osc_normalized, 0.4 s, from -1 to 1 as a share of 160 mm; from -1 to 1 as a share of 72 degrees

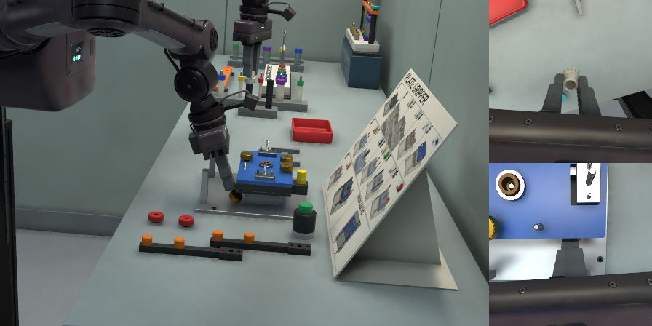R 465 -108 44, 34 5 -94, 15 -99 0, 0. L 441 305 183, 0 0 -100, -35 -94 0, 17. Base. Camera 653 -1411 525, -12 94 -32, 99 14 6

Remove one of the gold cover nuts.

[-0.004, 0.004, -0.019, 0.000, 0.000, 0.000, 1.00, 0.000, 0.000, 0.000, 0.000, 0.000, 0.000, 1.00, 0.000, 0.000, 0.000]
